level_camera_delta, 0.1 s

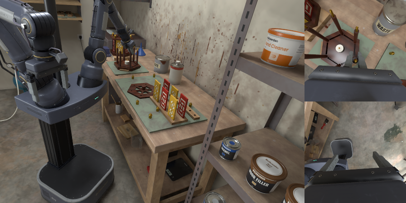R -322 359 614, 0 100 0, -46 0 -89, 110. L -121 501 1597, 30 86 41, 80 0 -60, 15. Base. Camera 1546, 5 51 86, 100 -10 0

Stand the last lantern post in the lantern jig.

R500500500 L501511500500500500485 B500500500
